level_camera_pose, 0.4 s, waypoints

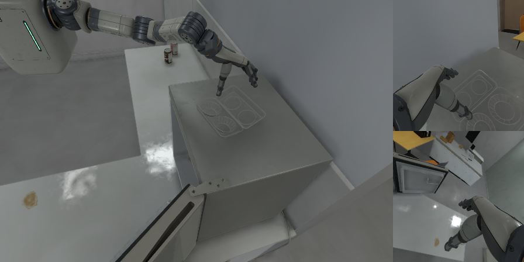R -523 216 442, 0 100 0, 15 0 -99, 96, tips 15 -12 123, 21 106 124, 4 106 125, -13 107 122, -28 104 102. L 145 406 528, 21 96 -18, -95 17 -25, 96, tips 15 12 123, 21 -106 124, 4 -106 125, -13 -107 122, -28 -104 102. Camera 1007, 4 76 65, 100 -5 0
R369554361500600500515500401096t500500500i500500500m500500500r500500500l500500500 L536602382521596482405517475096t500500500i500500500m500500500r500500500l500500500

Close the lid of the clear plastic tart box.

L538602382523596482405517473096
